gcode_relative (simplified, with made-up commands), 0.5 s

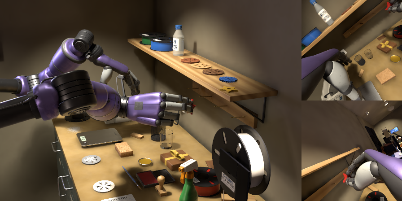R 1038 -174 323, 97 0 -26, 10 -92 38, 11, tips 27 57 218, 42 92 220, 10 96 220, -17 76 98, -39 73 89. L 864 271 240, 0 0 -100, -100 0 0, 168, tips 26 18 216, 37 -182 218, 7 -183 219, -22 -184 213, -49 -181 180. Camera 377 -1530 873, 33 89 -33, 94 -35 0

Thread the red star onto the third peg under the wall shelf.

T1 G91 G1 X28.3 Y12.6 Z-4.9 A0.0 B-8.4 C0.0 S0.0
